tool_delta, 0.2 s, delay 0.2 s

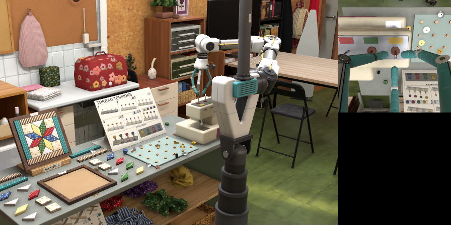R 179 661 2304, -4 100 4, -96 -3 -28, 29, tips 0 -21 199, 19 10 199, -18 11 199. Base. Camera 1717, 0 32 95, 100 -1 0

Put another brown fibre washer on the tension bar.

R567596502494490500499t500499500i500500500m499500500 B500500500
